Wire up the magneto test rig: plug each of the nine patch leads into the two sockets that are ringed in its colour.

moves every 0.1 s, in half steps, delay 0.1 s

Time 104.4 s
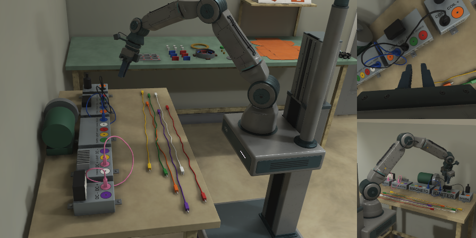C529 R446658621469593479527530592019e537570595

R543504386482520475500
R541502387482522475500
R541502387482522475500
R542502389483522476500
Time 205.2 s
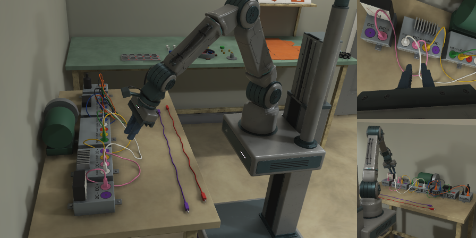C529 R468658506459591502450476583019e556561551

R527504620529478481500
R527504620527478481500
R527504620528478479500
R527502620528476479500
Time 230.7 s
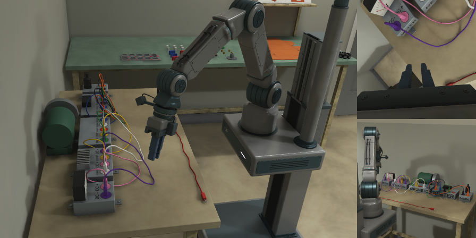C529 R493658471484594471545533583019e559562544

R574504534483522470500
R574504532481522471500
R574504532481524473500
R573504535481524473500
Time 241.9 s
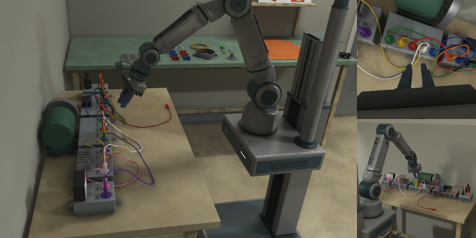C529 R455658563457590502448473581019e554558571

R557496567527478481500
R555500569528478483500
R555502569528476483500
R555502569528476483500
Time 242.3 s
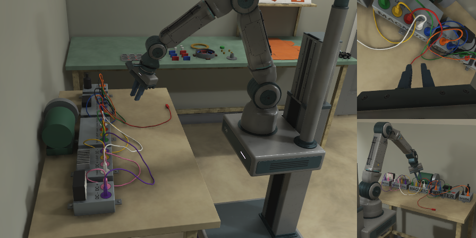C529 R467658577467593514432466565019e560556574

R553504570528476483500
R555504569528476483500
R553502570528476483500
R555502567528478483500
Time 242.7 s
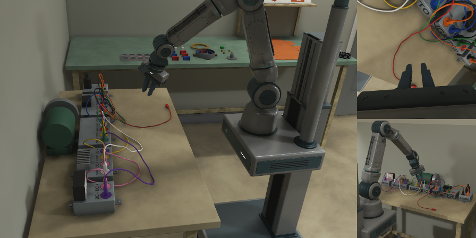C529 R478659592474593527418464544019e566554575

R555502567528478483500
R555504569528478483500
R555504569528476483500
R553506570528476483500
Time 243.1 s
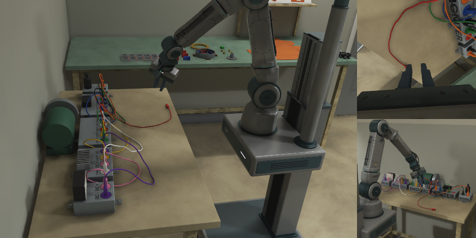C529 R489659606479588542408467523019e571553576

R551514569528476483500
R548526566528478483500
R536546557528478483500
R524564547528476483500
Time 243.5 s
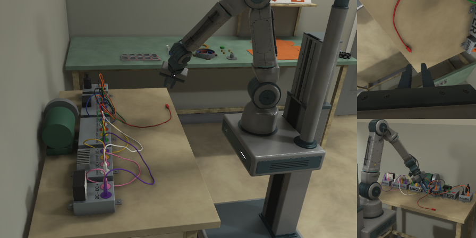C529 R499665620481581555403476501019e570553577

R509576531528476483500
R501578521528476483500
R497568514528476483500
R496556512526476484500
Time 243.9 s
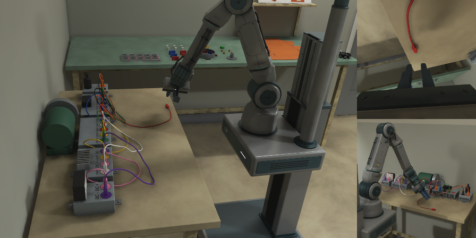C529 R500680625480571567402490481019e551560574

R498538505521480488500
R499524503516484492500
R498510501511490494500
hold
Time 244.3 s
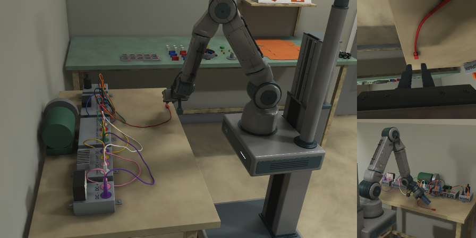C529 R500686626476564573405500469019e541565572

R500498500500500500500
hold
R500502504
R495518515500502500500
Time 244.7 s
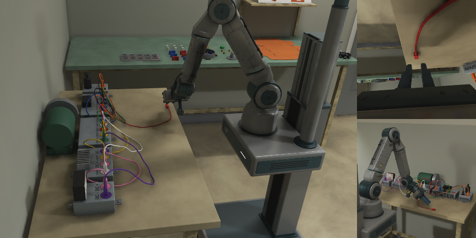C529 R500686626476564573405500469019e541565572

R491532529500504500500
R490536531498504501500
R491532529
R494524519
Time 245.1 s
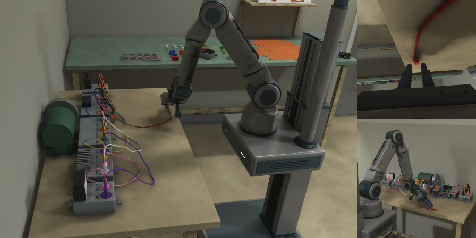C529 R498692632478565573404499471019e534571574

R496516512
R498510505
R499508503
R501506502
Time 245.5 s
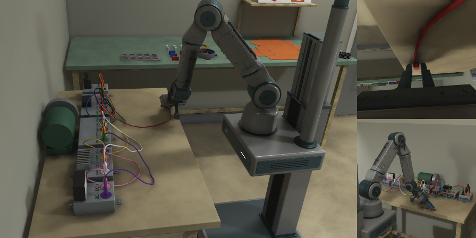C529 R497695633478565573404499471019e531573575

R500504500
R500504500500500500481
hold
R500504500
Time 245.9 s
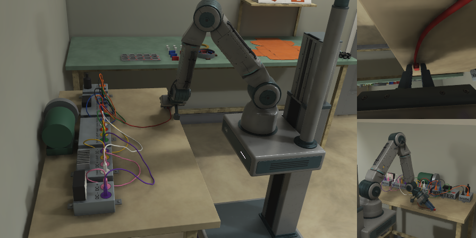C529 R498695634478564573404499472011e530573575

hold
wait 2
R499494496493504505500
R500480489486510507500
R508456482481518511500
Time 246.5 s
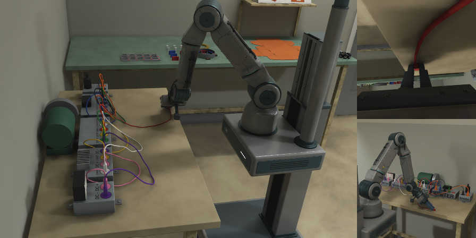C529 R497695633478566572404497473011e533571576

R512438474476522515500
R510428471472524517500
R511424472472524517500
R509422473474524516500
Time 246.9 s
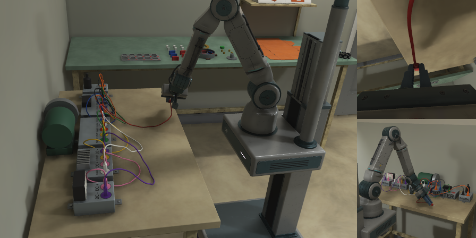C529 R499682628481576562402483490011e553559577

R507420474474524516500
R500420477472524517500
R491424480471524515500
R467436485471524515500
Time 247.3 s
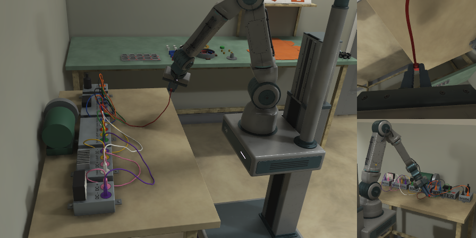C529 R500665623481584550405472511011e573552579

R444450493472524517500
R429470503472524517500
R422486509472522517500
R418498513472522517500
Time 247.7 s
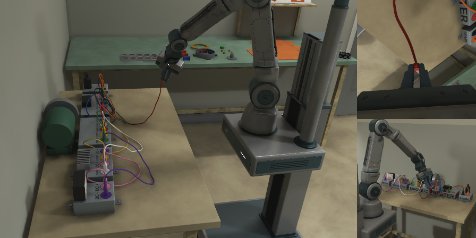C529 R489656622479591536412466533011e569553581

R416500516474524516500
R416500516475524518500
R418500513473524519500
R418500513473524519500
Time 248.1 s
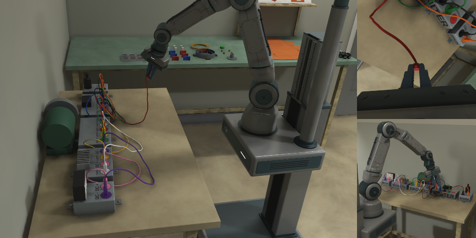C529 R471656625473593523423465554011e558557586

R418500515472524517500
R418500515472522517500
R418500515473522519500
R418500513475524518500
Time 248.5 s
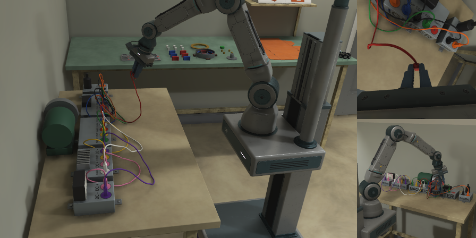C529 R454656628464593509438469572011e547563594

R418500513475524518500
R418504513472524517500
R420508515472522517500
R424522513473522519500
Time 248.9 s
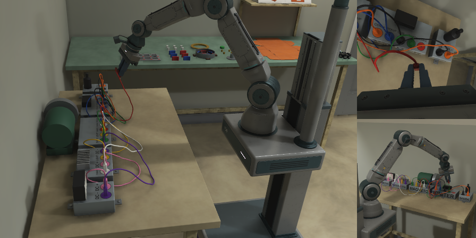C529 R437656630454589498455479587011e538572602

R431538510475524518500
R445556507473524519500
R460564502474522516500
R477562502478520515500
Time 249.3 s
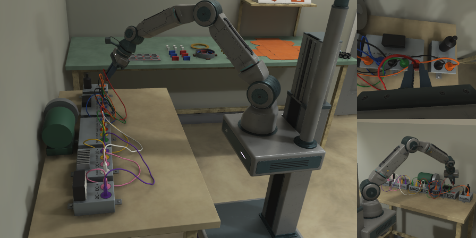C529 R424665632443582490472492596011e531581611

R489552500483516511500
R495536498
R497522499
R499510498501500502500
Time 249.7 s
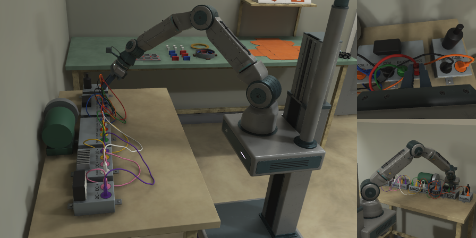C529 R421675632437577488481500598011e530585616

hold
hold
R499500498
hold
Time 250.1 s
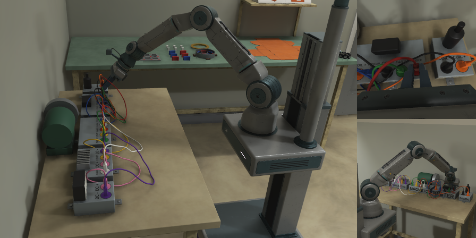C529 R421675632437576488481500598011e531585616

hold
R499502498
R499506498499500498500
R499508496
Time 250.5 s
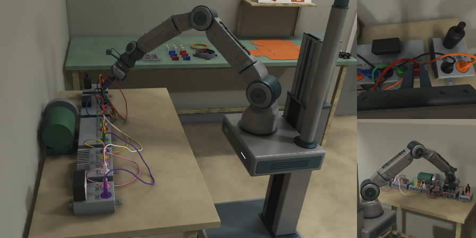C529 R421676632437576488481500598011e530586616

R499510498
R500512500
R500512500
R500512500500498500500
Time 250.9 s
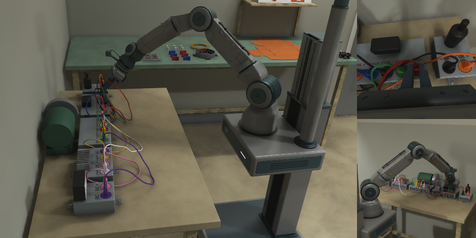C529 R421678632437577488481500598011e530587617

R499514498
R499516498
R499518498
R499518498
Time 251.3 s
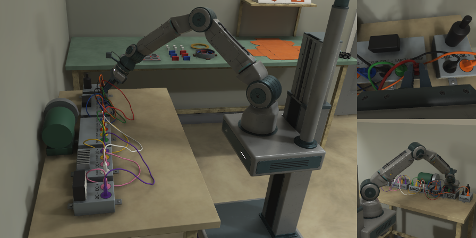C529 R421679632437577488480500598011e530588618

R497522499
R497526499
R497530499
R497534499
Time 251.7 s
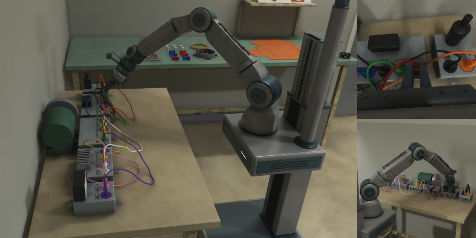C529 R421680632436576488480500598011e530588619

R499538498
R499540498
R496504501499500498500
R497504499
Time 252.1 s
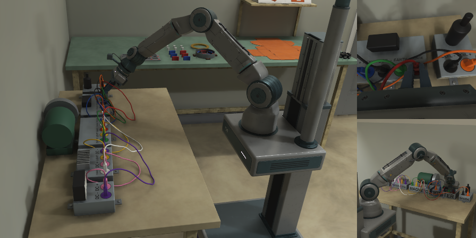C529 R421681632435575488481499598011e530589620

R497504499500500496500
hold
hold
hold
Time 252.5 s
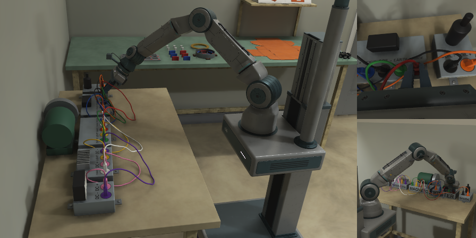C529 R421681632436576488481500598011e530588619

R499500498499500498500
R499496498
hold
hold
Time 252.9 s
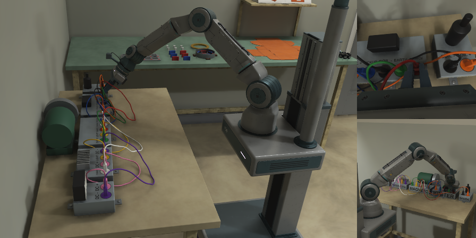C529 R421680632437577488481500598011e529588618

R499492496
R497486497
R497482497
R497480497
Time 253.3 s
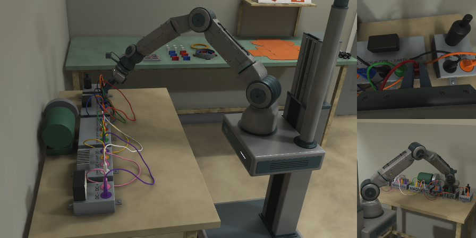C529 R421680632438578488481500598011e529587617

R499480496
R499486498
hold
hold
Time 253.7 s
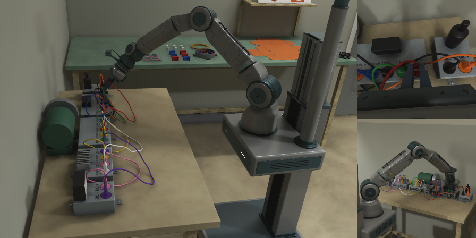C529 R421677632437577487481500598011e530586617

hold
R505500502
R514500508
R519500510
R521500511
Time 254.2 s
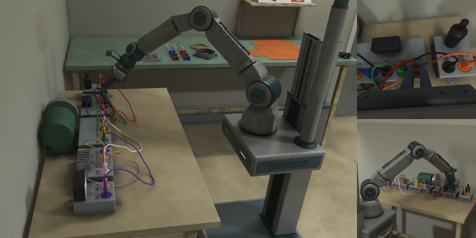C529 R423677633437577487480500598011e532585618

R515500507
R508500504
R495498498
R482498492
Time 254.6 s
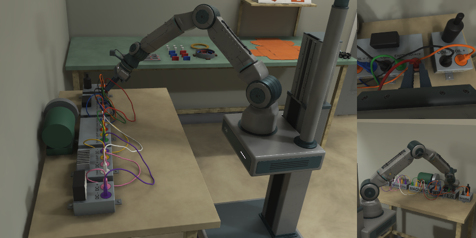C529 R425677634437577487481500598011e533585619

R479498489
R483500489
R490500495
hold
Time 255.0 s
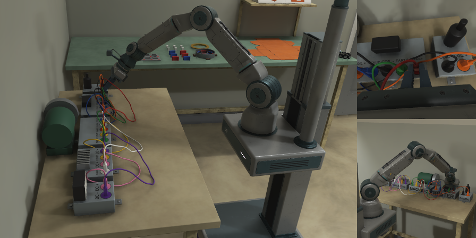C529 R421677632437577487481500598011e530586617

R497500499
hold
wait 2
R500502500
R502504499500502500500
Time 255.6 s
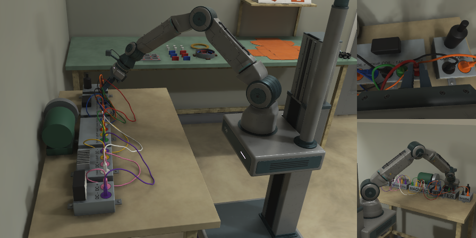C529 R421677632437577487481500598011e530586617

R503508501
R500510500
R500512500
R500512500
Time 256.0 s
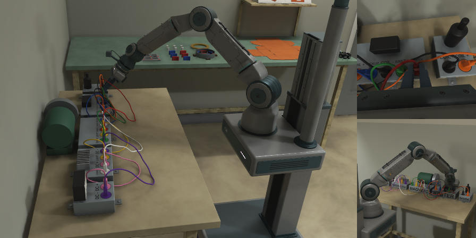C529 R421678632437577488482500598011e530587617

R500514500
R500518500500500500500
R500518500
R500520500
